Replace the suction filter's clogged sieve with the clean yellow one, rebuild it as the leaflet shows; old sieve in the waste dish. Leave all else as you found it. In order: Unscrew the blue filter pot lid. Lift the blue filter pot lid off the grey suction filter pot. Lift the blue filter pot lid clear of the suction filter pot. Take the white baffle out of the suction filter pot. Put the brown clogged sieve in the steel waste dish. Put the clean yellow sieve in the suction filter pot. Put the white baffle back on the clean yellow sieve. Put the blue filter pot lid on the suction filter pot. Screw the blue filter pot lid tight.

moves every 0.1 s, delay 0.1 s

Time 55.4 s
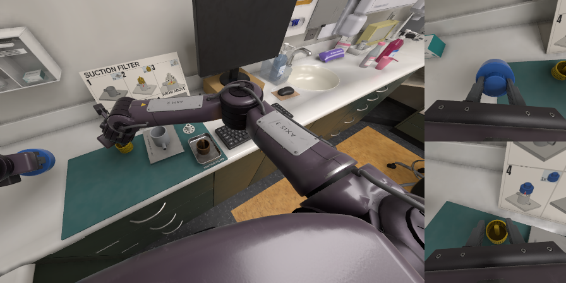C553 R401613344441566547562500578041e517553314 L365592302452571551586527544043e373551199

R500513500
R501510500500500500460
R502506500500500500460
R502503499500500500460
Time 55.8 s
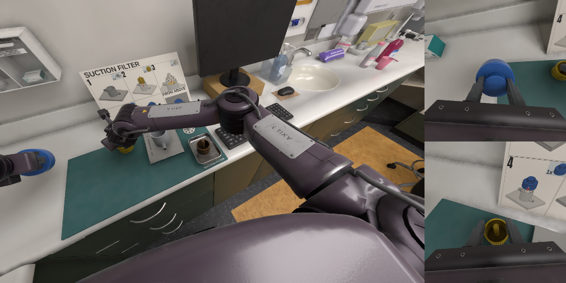C553 R401618345441566547562500578038e516555314 L365592302452571551586527544043e373551199

R502500499500500500462
hold
hold
hold
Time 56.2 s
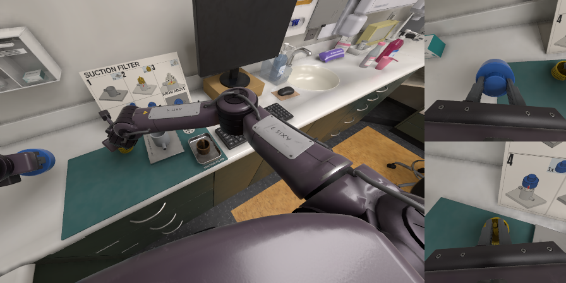C553 R401619345441566547562500578010e517555314 L365592302452571551586527544043e373551199

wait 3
R501491499
R502481499
R506471500
R511465501500501500500
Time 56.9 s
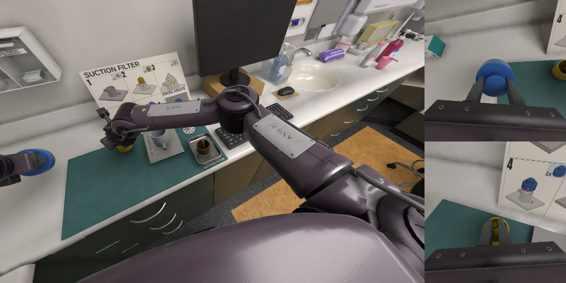C553 R401614345441566547562500578010e518552315 L365592302452571551586527544043e373551199

R519464503500503500500
R528467505500504500500e518483509
R537473506500504500500e526484511
R544478508500505500500
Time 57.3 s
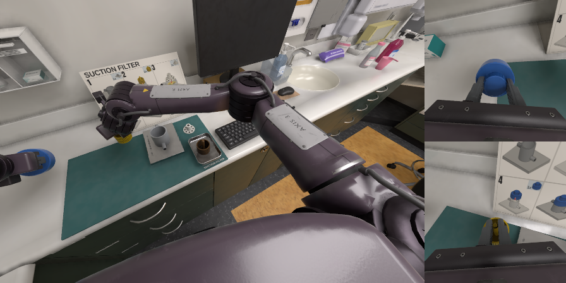C553 R413598347444566550566500575010e528544319 L365592302452571551586527544043e373551199

R549482509500506500500
R550485510500506500500
R546492509500505500500
R540500507500505500500
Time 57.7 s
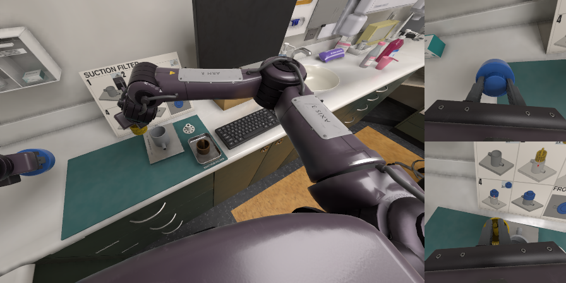C553 R431592350447565554571500570010e544542323 L365592302452571551586527544043e372551198

R529506504
R518509502
R509506501
hold
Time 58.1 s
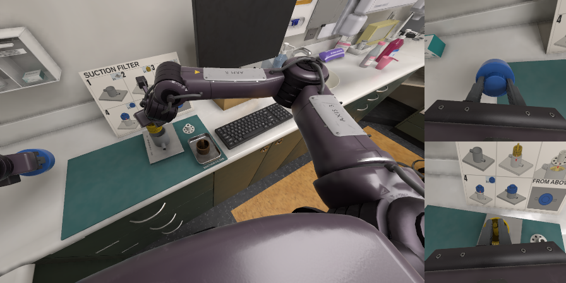C553 R441594352449565556574500567010e552543323 L365592302452571551586527544043e372551198

R501500499
hold
hold
hold
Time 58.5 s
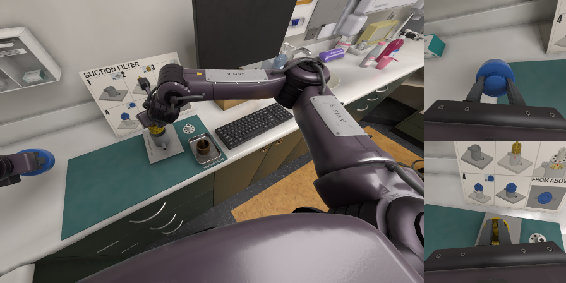C553 R441595352449565556574500567010e552543323 L365592302452571551586527544043e372551198

R502504499
R502509499
R501511499
R501511500
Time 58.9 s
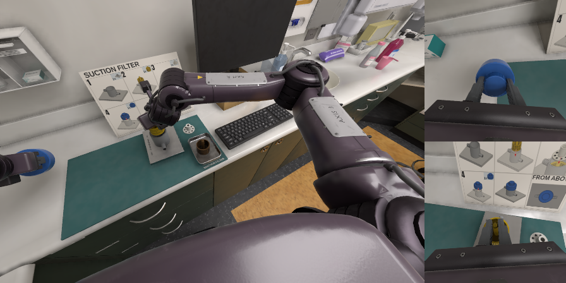C553 R441598352449565556574500567010e552545323 L365592302452571551586527544043e372551198

R501515499
R502519499
R502523499
R502524500
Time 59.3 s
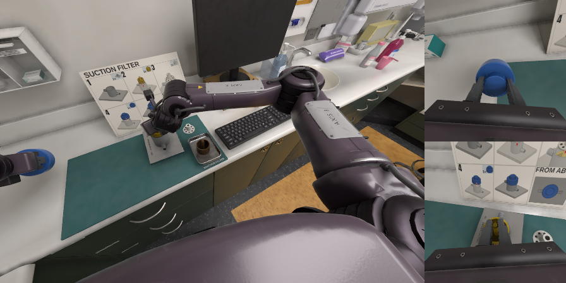C553 R441608352449566556574500567010e552549324 L365592302452571551586527544043e372551198

R502519500
R501512499
R501505499
hold
